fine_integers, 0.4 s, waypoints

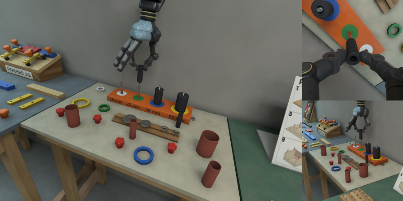R 686 -289 190, -4 5 -100, -52 85 6, 17, tips 0 -21 175, 30 100 175, 0 20 177, -30 100 175. Camera 49 -370 384, 87 2 -49, 9 -99 12
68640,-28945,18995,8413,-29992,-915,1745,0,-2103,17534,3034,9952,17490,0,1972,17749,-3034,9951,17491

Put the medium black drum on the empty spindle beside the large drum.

68646,-29077,17277,8409,-30003,-901,317,0,-916,17083,3034,9928,17504,0,154,17064,-3034,9926,17505
